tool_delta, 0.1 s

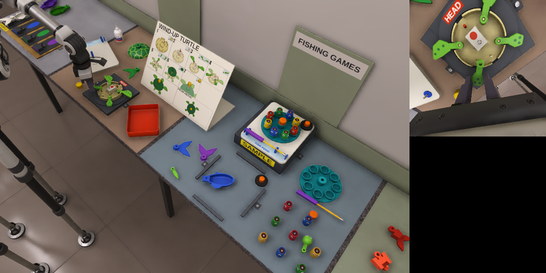R -490 980 984, 0 100 0, 31 0 -95, 25. Base. Camera 1036, 1 81 59, 100 -1 0

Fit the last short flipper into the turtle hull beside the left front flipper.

R498495501501500497491 B500500500
